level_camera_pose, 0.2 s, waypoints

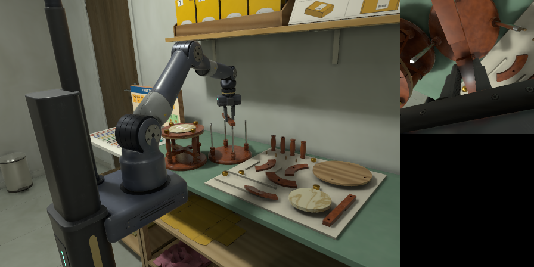R 120 372 1356, 0 100 0, 99 0 12, 23. Base. Camera 583, -2 31 95, 100 7 0
R530593589500600500599500512023 B500500500

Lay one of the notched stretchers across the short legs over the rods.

R530595589500600500599500512000
